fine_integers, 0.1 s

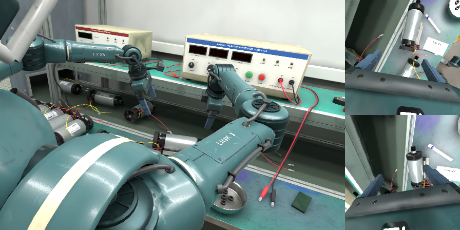R 697 -195 246, 44 18 -88, -84 -26 -48, 110. L 649 34 249, 31 -26 -92, -93 -29 -23, 110. Camera -69 -321 579, 85 30 -42, 38 -92 10
69730,-19506,24578,-21792,15811,-3598,11000,64884,3421,24946,24217,-18604,6420,11000

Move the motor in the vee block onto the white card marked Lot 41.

69730,-19506,23445,-21797,15809,-3594,11000,64886,3422,23828,24206,-18618,6416,11000
